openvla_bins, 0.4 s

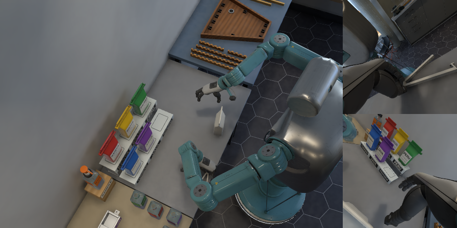R 188 -72 1638, 3 50 87, -99 -13 10, 82, tips 15 -2 124, 21 95 126, 4 96 125. L 183 295 1659, 6 49 87, -96 -20 18, 5, tips 14 -36 124, 22 -61 126, 5 -52 124. Base. Camera 1641, -6 -45 -89

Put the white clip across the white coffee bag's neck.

128 128 128 128 128 128 218 128 128 128 128 128 128 128 128 128 126 111 95 128 128 128 0 128 129 128 128 129 128 128 128 128 128 128 128
